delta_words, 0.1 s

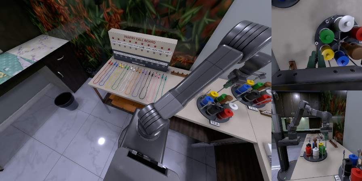R 675 540 413, 1 100 0, -36 0 -93, 5. Base. Camera 699, 0 82 57, 100 0 0

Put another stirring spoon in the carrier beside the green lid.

R left 1 down 20 away 1 tipaway 0 close 5 B500500500
